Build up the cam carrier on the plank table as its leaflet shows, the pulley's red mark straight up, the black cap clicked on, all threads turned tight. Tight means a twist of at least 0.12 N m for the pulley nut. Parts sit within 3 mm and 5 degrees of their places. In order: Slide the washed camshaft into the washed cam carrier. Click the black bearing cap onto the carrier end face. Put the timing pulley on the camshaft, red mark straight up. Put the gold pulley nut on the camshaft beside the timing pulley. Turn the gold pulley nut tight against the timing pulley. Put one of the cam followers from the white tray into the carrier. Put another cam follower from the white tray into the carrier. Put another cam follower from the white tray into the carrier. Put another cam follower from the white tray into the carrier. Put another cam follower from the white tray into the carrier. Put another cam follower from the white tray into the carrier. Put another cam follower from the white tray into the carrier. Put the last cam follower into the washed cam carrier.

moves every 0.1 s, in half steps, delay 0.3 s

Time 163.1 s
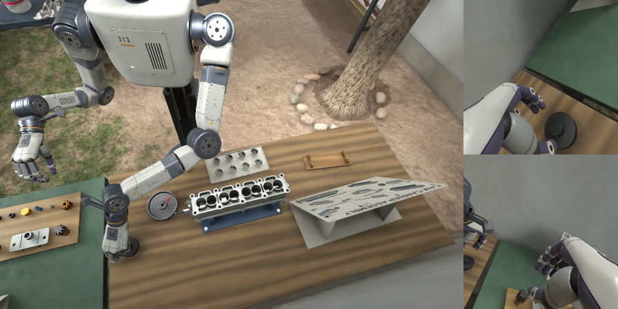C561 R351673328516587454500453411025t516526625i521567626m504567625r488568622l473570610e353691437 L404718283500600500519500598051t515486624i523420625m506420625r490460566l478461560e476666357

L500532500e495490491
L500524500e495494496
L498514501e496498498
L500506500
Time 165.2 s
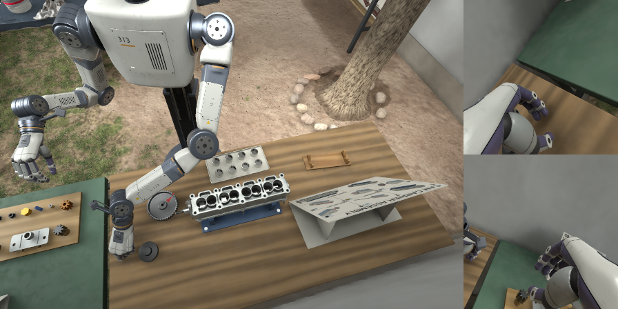C561 R351673328516587454500453411025t516526625i521567626m504567625r488568622l473570610e353691437 L404729282500600500519500598025t516475624i523435625m506435625r490460566l478461560e475663354

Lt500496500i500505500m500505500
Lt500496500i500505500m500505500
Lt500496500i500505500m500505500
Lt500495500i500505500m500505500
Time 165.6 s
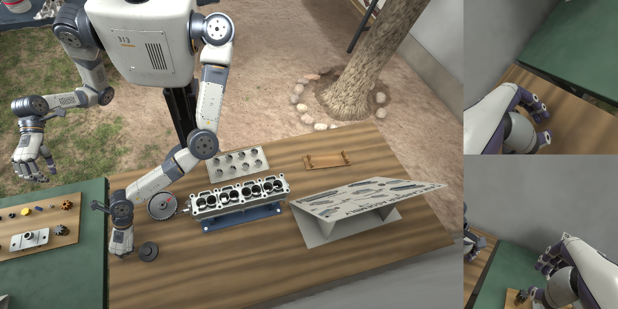C561 R351673328516587454500453411025t516526625i521567626m504567625r488568622l473570610e353691437 L404729282500600500519500598014t515470624i523441625m506441625r490460566l478461560e475663354

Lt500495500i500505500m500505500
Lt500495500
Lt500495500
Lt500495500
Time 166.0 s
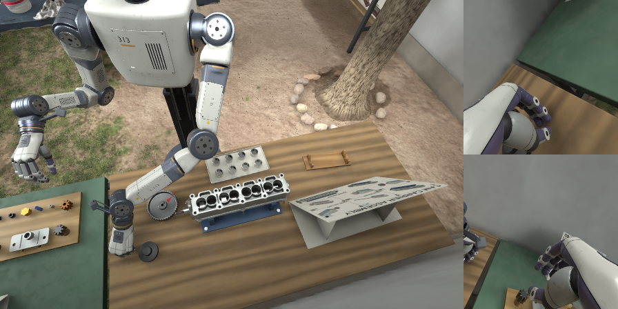C561 R351673328516587454500453411025t516526625i521567626m504567625r488568622l473570610e353691437 L404729282500600500519500598003t515465624i524447626m506447625r490460566l478461560e475663354

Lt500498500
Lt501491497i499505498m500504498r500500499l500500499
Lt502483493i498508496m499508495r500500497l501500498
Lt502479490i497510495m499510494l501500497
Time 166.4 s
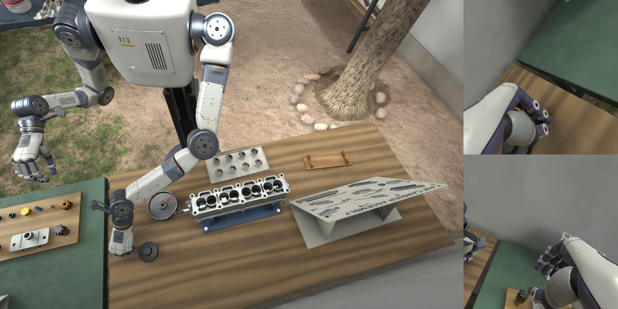C561 R351673328516587454500453411025t516526625i521567626m504567625r488568622l473570610e353691437 L404729282500600500519500598000t515460625i524450626m506450625r490460566l478461560e475663354

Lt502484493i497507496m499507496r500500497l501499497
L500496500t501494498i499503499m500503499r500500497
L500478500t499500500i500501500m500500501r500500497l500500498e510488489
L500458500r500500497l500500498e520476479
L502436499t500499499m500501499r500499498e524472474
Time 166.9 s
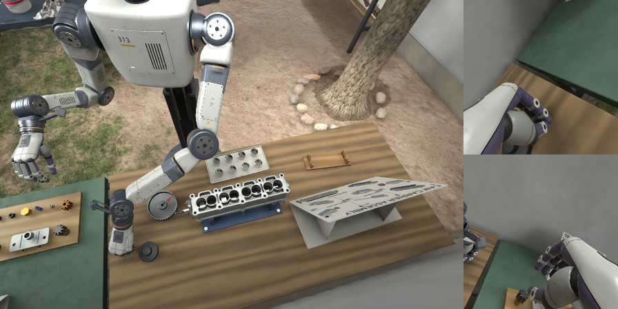C561 R351673328516587454500453411025t516526625i521567626m504567625r488568622l473570610e353691437 L404729282500600500519500598000t515456623i524450625m506451624r490460563l479460557e475663354

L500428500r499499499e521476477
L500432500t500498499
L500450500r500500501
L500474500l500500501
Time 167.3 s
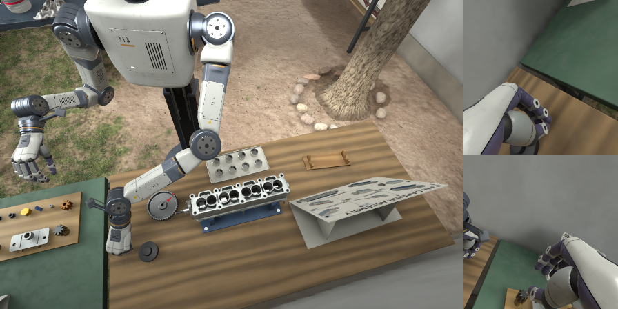C561 R351673328516587454500453412025t516526625i521567626m504567625r488568622l473570610e353691437 L404722282500600499519501598000t515458624i524450626m506450625r491459560l479460554e479660351

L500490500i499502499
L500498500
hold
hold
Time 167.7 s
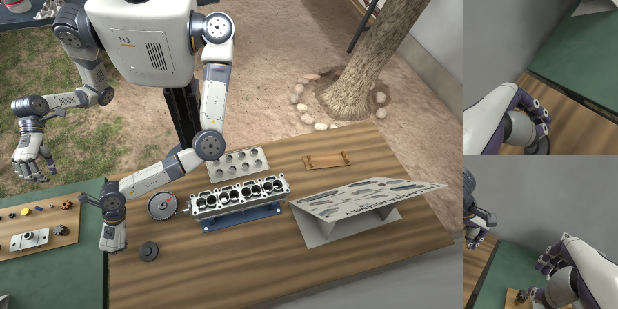C561 R351673328516587454500453411025t516526625i521567626m504567625r488568622l473570610e353691437 L404712282500600500519500598000t515459623i524450625m506451625r490459560l479460554e481657349

L510502496t499500500i500499500m500498500
L518504496t499512501i501489502m500486502r500500502l500500502
L528506492t499524501i502476501m500473502r500501505l500500503
L531506493t500526501i500473500m500473500
L533506492i499482499r500500502l500500502
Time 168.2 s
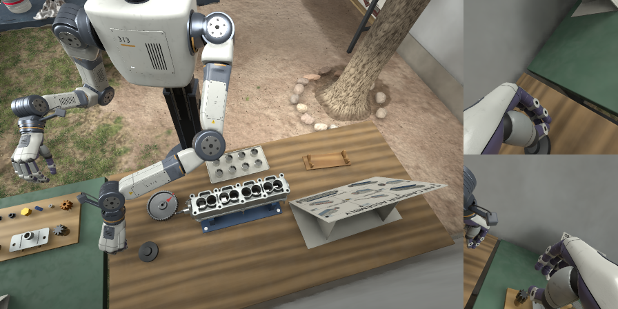C561 R351673328516587454500453411025t516526625i521567626m504567625r488568622l473570610e353691437 L404712282500600500519500598000t515459623i524449625m506450625r490459560l478460555e481657349

L533506492i499491499r500500501
L531506493
L533508492l501501501
L533508492
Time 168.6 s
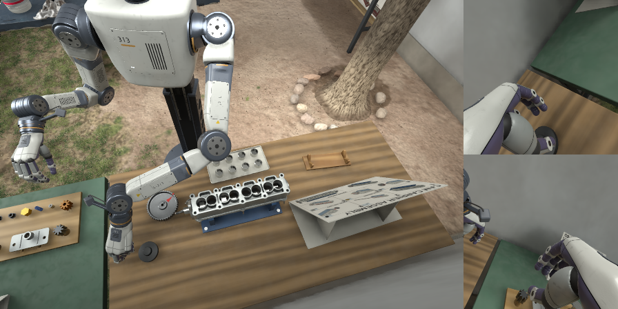C561 R351673328516587454500453411025t516526625i521567626m504567625r488568622l473570610e353691437 L410713281500600500519500598047t515484625i524423626m506422625r490460565l478460558e486658349

L534506491
L533504492e525496499
L530506491e522494498
L525506492
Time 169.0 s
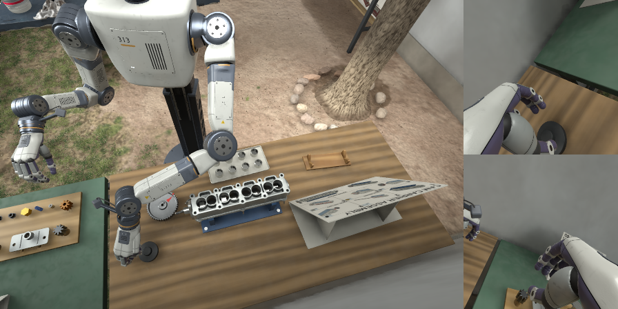C561 R351673328516587454500453411025t516526625i521567626m504567625r488568622l473570610e353691437 L416714279500600500519500598052t515487625i524420626m506420625r490460566l479461559e491659349

L518504496
L511502498
hold
L500500500
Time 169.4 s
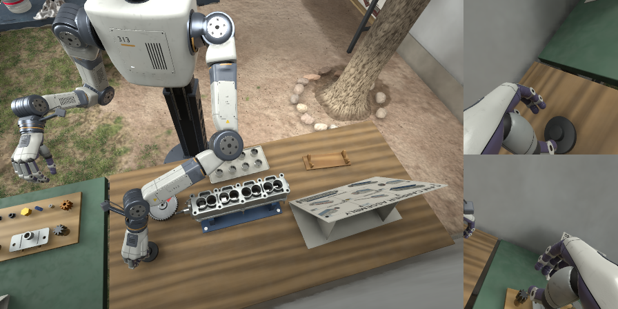C561 R351673328516587454500453412025t516526625i521567626m504567625r488568622l473570610e353691437 L422715278500600500519500598052t515487625i524420626m506420625r491460566l479461559e495658349

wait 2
L501514502
L499528503
L499542506
L496546505
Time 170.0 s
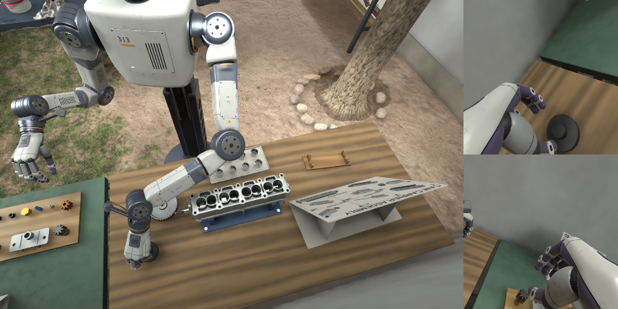C561 R351673328516587454500453411025t516526625i521567626m504567625r488568622l473570610e353691437 L423716277500600500519500598052t515487625i524420626m506420625r491460566l479461559e496658349

L499544506
L499538503
L500530500
L500526500
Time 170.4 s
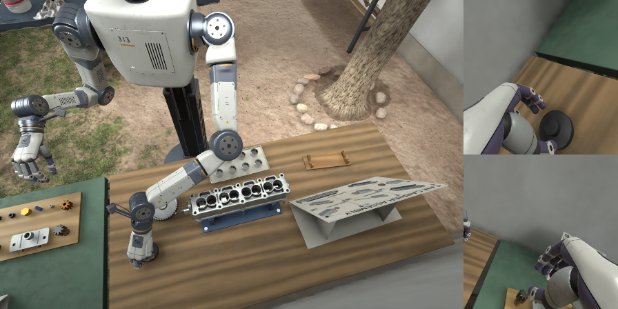C561 R351673328516587454500453411025t516526625i521567626m504567625r488568622l473570610e353691437 L423723278500600500519500598052t515487625i524420626m506420625r491460566l479461559e495660351

hold
hold
L500500500
hold
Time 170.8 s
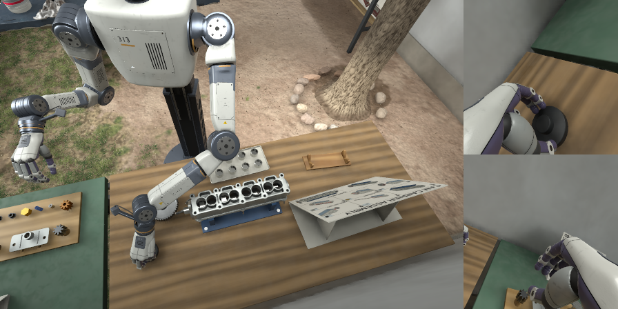C561 R351673328516587454500453411025t516526625i521567626m504567625r488568622l473570610e353691437 L423729278500600500519500598052t515487625i524420626m506420625r491460566l479461559e492663353

hold
Lt500494500i500505500m500505501
hold
Li500505500m500505500
Lt500495500i500506500m500506500
Lt500495500i500506500m500506500
Li500506500m500506500
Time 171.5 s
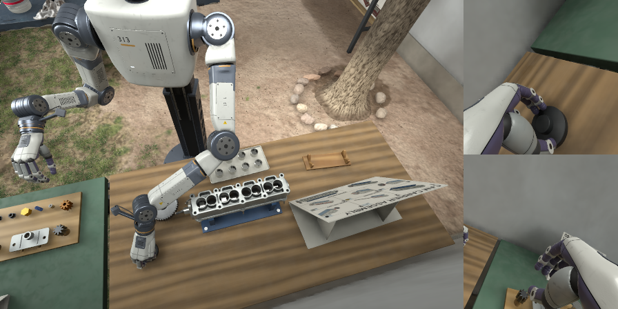C561 R351673328516587454500453411025t516526625i521567626m504567625r488568622l473570610e353691437 L423729278500600500519501598045t515483625i524423626m506422626r491460566l479461559e492663353

Lt500495500i500506500m500506500
Lt500494500i500506500m500507499
Lt500494500i500506500m500507499
Lt500493499i500506500m500507499
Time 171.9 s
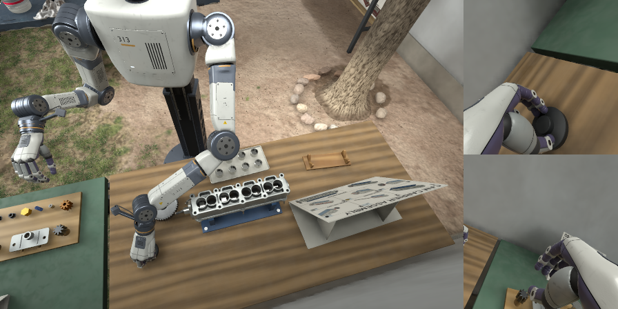C561 R351673328516587454500453412025t516526625i521567626m504567625r488568622l473570610e353691437 L423729278500600499519501598035t515478625i524430626m506426626r491460566l479461559e492663353

Lt500492499i499501500m500506500
Lt500497499i499503499m500501500
Lt501483495i498510497m500506497r500500499l500500499
Lt503469489i498516495m500512495r500500497l500500497
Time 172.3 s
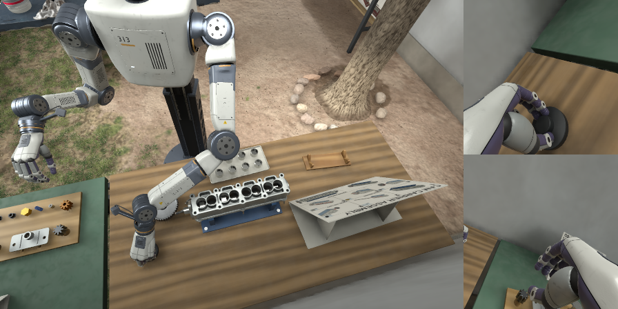C561 R351673328516587454500453412025t516526625i521567626m504567625r488568622l473570610e353691437 L423729278500600499519501598025t515475625i524435626m506433625r491460566l479461559e492663353

Lt505460482i497521492m499517492
Lt505461483i497521492r500500497l501500497
Lr500500497l501499498
Lm500517492l501499498
Lr500500497l500500498
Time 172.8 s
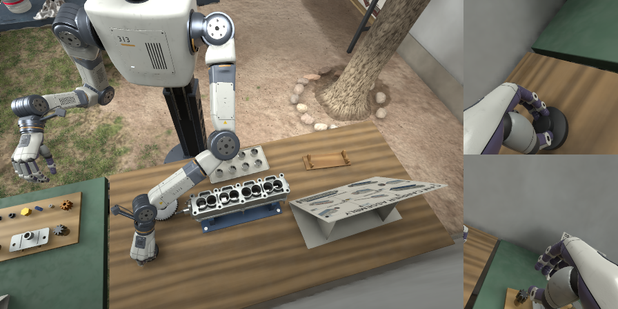C561 R351673329516587454500453412025t516526625i521567626m504567625r488568622l473570610e353691437 L423729278500600499519501598022t515473624i524437626m506435625r491460563l479461557e493663353

hold
Lr499500497l500500498
L500502500502500499500
L500484500
L500462500r500499499l500499499
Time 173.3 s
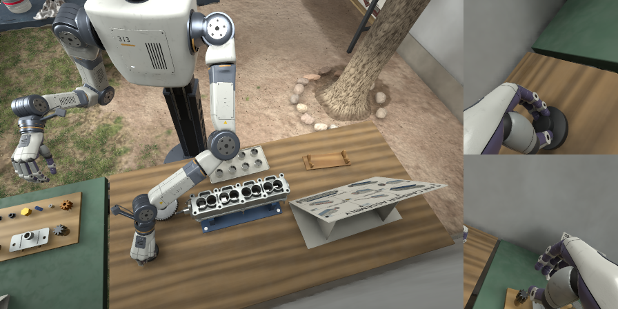C561 R351673328516587454500453412025t516526625i521567626m504567625r488568622l473570610e353691437 L423729278500600499518501598021t515472624i525438626m506435625r491460559l479460553e493663353

L499434498e520476483
L500422500
L500430500m499518492r500498499l500499499
L500448500
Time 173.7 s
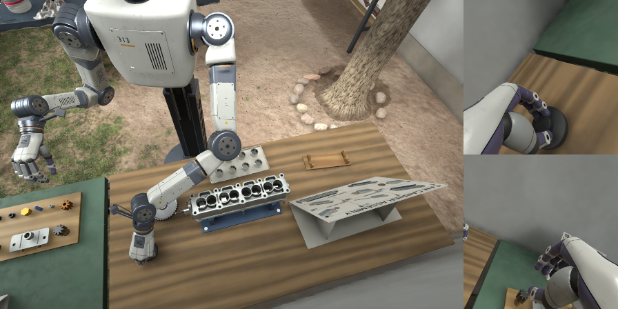C561 R351673328516587454500454411025t516526625i521567626m504567625r488568622l473570610e353691437 L423724278500600500518500598020t514472624i526438626m506435625r490460557l479459552e494662352

L499472498
L499488498
hold
hold
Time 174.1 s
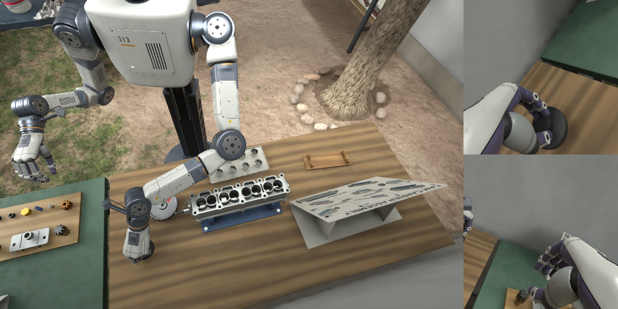C561 R351673328516587454500453412025t516526625i521567626m504567625r488568622l473570610e353691437 L423712278500600500518500598020t514472624i526438626m506435625r490458556l478458551e497658349

L502482508
L505462516
L510438524
L514426531499500503500e539482495
L522420540497500507500e555484502
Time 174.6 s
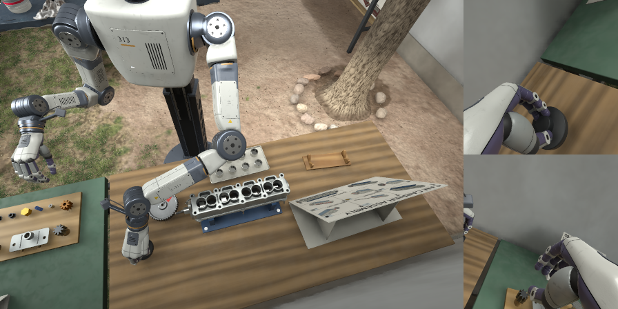C561 R351673328516587454500453411025t516526625i521567626m504567625r488568622l473570610e353691437 L423711279500600500519500598020t514472624i526438626m506435625r490458556l478458551e497657349

L533420550494498513500e570490511
L548432562491498520500e592502531
L559440569486498527500t507462483i495520492r499499500
L563450572486498530500
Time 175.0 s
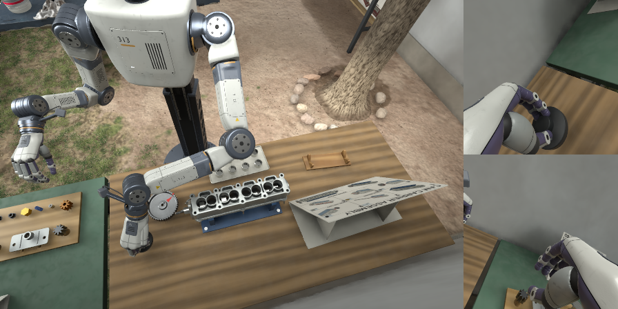C561 R351673328516587454500453411025t516526625i521567626m504567625r488568622l473570610e353691437 L426698284498600499518502598020t514472624i526438626m506435625r490458556l478458551e505654349

L558458568486498527500
L546468552490498522500
L530478533493498516500
L515490517496498509500
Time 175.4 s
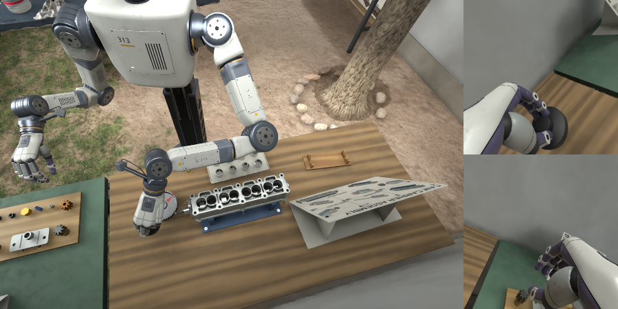C561 R351673328516587454500453412025t516526625i521567626m504567625r488568622l473570610e353691437 L435686296482598490516513598020t515472624i525438626m506435625r490457556l478458551e524656357

hold
hold
hold
B500501500
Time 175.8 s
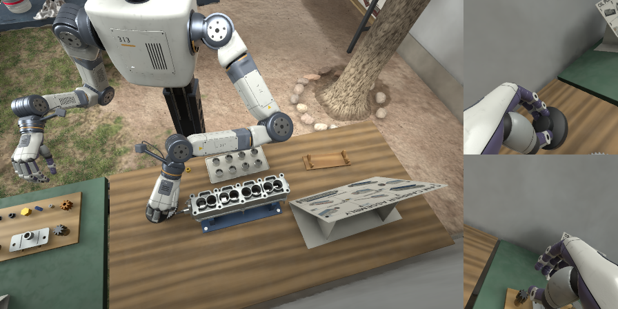C561 R351673328516587454500453412025t516526625i521567626m504567625r488568622l473570610e353691437 L442681304471594484512520597021t515472624i525438626m506435625r489457556l478458551e535657365

B497508502
B493522506
B488537510
B484548513
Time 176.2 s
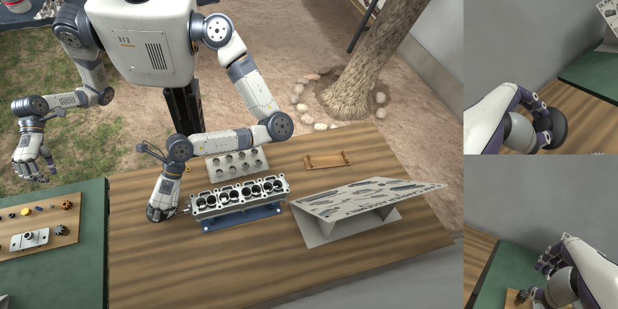C561 R351673328516587454500453411025t516526625i521567626m504567625r488568622l473570610e353691437 L442681304471594484512520597021t515472624i525438626m506435625r489457556l478458551e536657366

B483555514
B484555514
B485550513
B489540511
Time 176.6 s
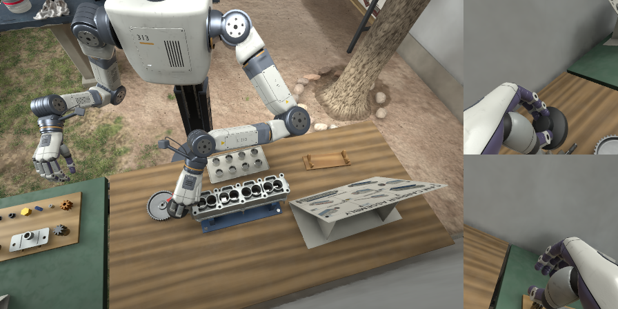C561 R371673330517587455503454412025t516526625i521567626m504567625r488568622l473570610e366691438 L462681308472594483509520598021t515472624i525438626m506435625r489457556l478458551e551657372

B493527507
hold
hold
hold
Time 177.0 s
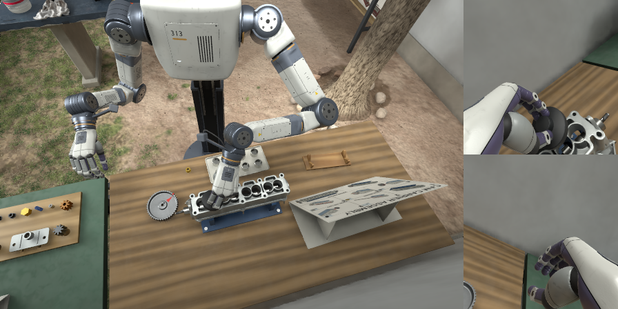C561 R396673333519587455506453412025t516526625i521567626m504567625r488568622l473570610e388691440 L488681314472594482506520598021t515472624i525438626m506435625r489457556l478458551e575657381

hold
hold
hold
hold
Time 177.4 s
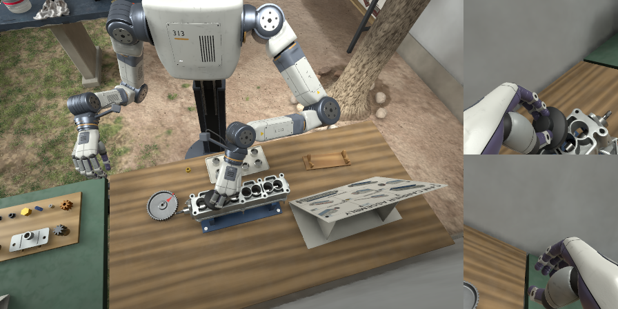C561 R395674332519587455506454412025t516526625i521567626m504567625r488568622l473570610e390691441 L487681314472595482506520598021t515472624i525438626m506435625r489457556l478458551e577657382

hold
hold
hold
hold
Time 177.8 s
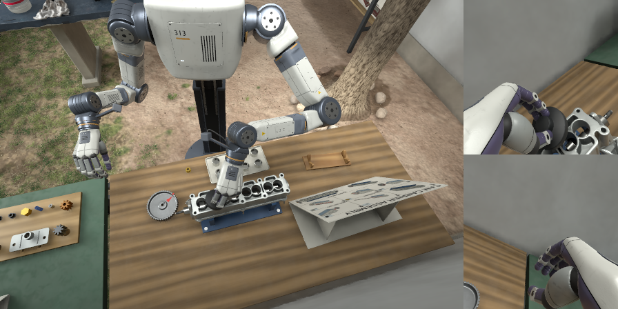C561 R396673333519587455506453412025t516526625i521567626m504567625r488568622l473570610e390691441 L488681314472594482506520598021t515472624i525438626m506435625r489457556l478458551e577657382

L523500507505496509500
L544500515509492518500
L567500522514488527500
L581500528514486531500
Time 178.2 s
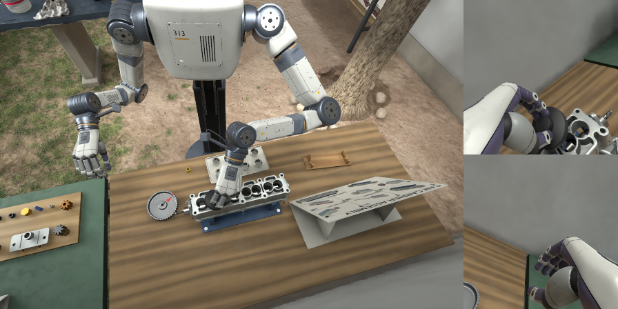C561 R396673333519587455506453412025t516526625i521567626m504567625r488568622l473570610e390691441 L488681314472594482506520598021t515472624i525438626m506435625r489457556l478458551e577657382

L586502529516484534500
L587504531519484535500
L583504529519484535500e570440579
L585504528518484533500
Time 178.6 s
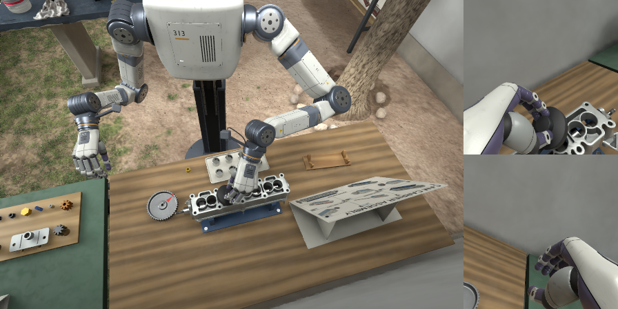C561 R396673333519587455506453412025t516526625i521567626m504567625r488568622l473570610e390691441 L501681319457589488495511599021t515472624i525438626m506435625r489457556l478458551e588654392

L585504528516484534500
L585506528516486534500
L585506528516486534500
L582508527518486533500
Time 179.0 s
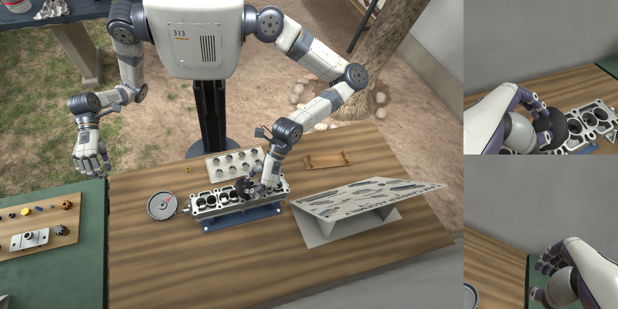C561 R396673333519587455506453412025t516526625i521567626m504567625r488568622l473570610e390691441 L516681324439579492483496598021t515472624i525438626m506435625r489457556l478458551e601644408

L577510523517486532500
L569510521515486528500
L561508519513488525500
L555508518514490522500
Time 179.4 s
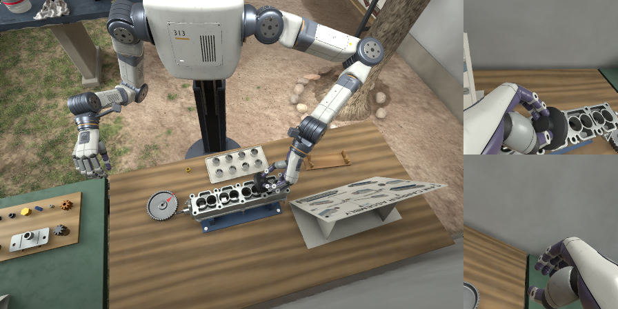C561 R396673333519587455506453412025t516526625i521567626m504567625r488568622l473570610e390691441 L532682330423563494477480595021t515472624i525438626m506435625r489457556l478458551e609629420

L552508515511490522500
L548508513511490522500t506463484m499519491
L537506510508492516500
L523502507506496510500
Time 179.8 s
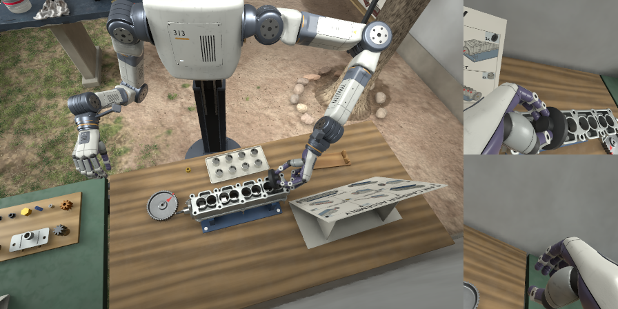C561 R396673333519587455506453412025t516526625i521567626m504567625r488568622l473570610e390691441 L543683333414551493473468591021t515472624i525438626m506435625r489457556l478458551e612619426

L515500505504498507500
L513502506504498507500
L513502506502498508500
L515502505501498506500
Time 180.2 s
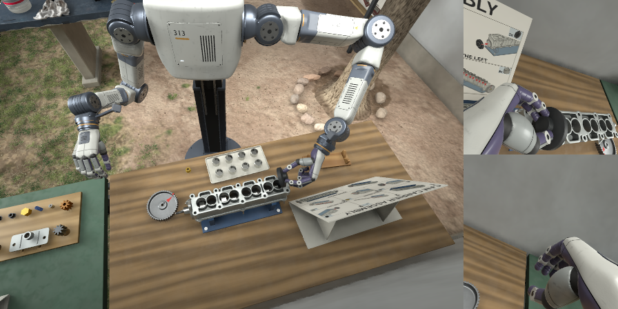C561 R396673333519587455506453412025t516526625i521567626m504567625r488568622l473570610e390691441 L550684335410543491472461588020t515472624i524438626m504435625r489457556l478458551e612615428

L514502503503498505500
L514502503503496505500
L514502503504496507500
L514504503504498507500
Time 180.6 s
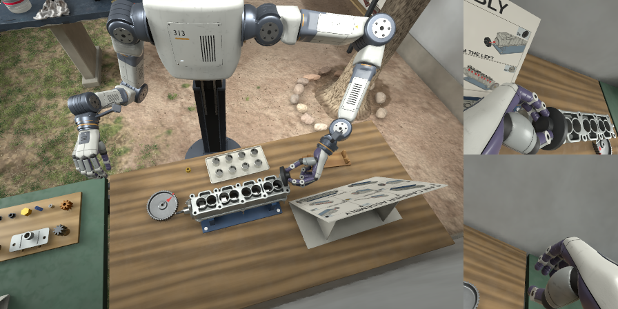C561 R396673333519587455506453412025t516526625i521567626m504567625r488568622l473570610e390691441 L552684336409539490473458587020t515472624i524438626m504435625r489457556l478458551e612614428

L513504502503498505500
L511506503504498507500e498502501
Re499500498 L515506505504496510500t504463484m501518491e499518514
L521504508504496510500
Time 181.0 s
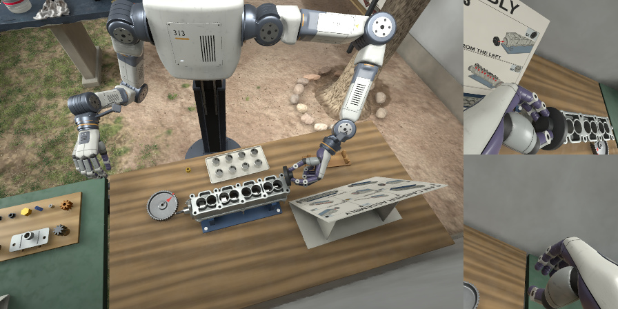C561 R396673333519587455506453412025t516526625i521567626m504567625r488568622l473570610e390691441 L555685336407536490473455585020t515472624i524438626m504435625r489457556l478458551e612613429

L529506513504494510500
L539506514505492511500
L545508517506490513500
L547508516507490512500
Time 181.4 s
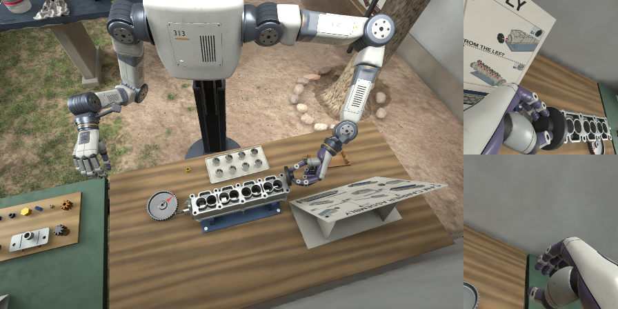C561 R396673333519587455506454412025t516526625i521567626m504567625r488568622l473570610e390691441 L556686337406532490474452584020t515472624i524438626m505435625r489457556l478458551e612614429

L540514511507492512500e496528524
L537530508510492520500e491554520
L546556510513488529500e482590528
L544582511514486531500e467624530
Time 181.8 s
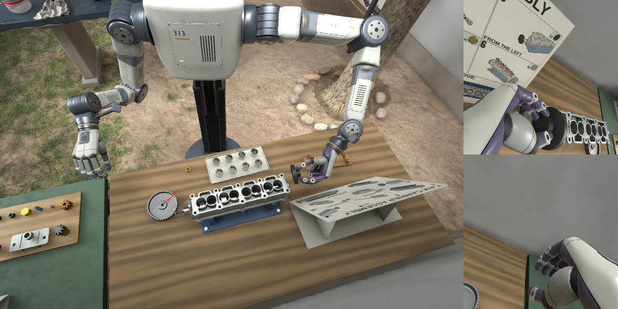C561 R396673333519587455506453412025t516526625i521567626m504567625r488568622l473570610e390691441 L562687339404526486474447581020t515472624i524438626m505435625r489457556l478458551e612619435

L532594506514488527500e454634521
L515598502512490523500e444630508
L501590497513490520500e445612498
L479560492508494514500
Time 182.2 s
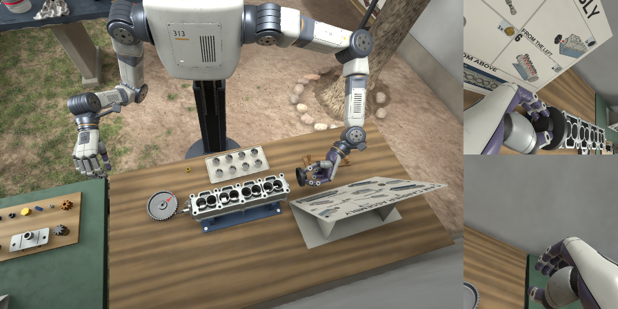C561 R396673333519587455506454412025t516526625i521567626m504567625r488568622l473570610e390691441 L570698340403510480478437574020t515472624i524438626m505435625r489457556l478458551e609634439

L462530488504496507500
L459508487
L467502492
L482500497
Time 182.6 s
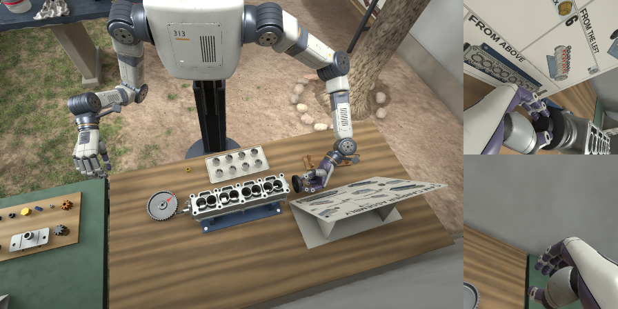C561 R396673333519587455506454412025t516526625i521567626m504567625r488568622l473570610e390691441 L569712339403500476483429569020t514472624i524438626m505435625r489457556l478458551e599656440

hold
hold
hold
L499498498
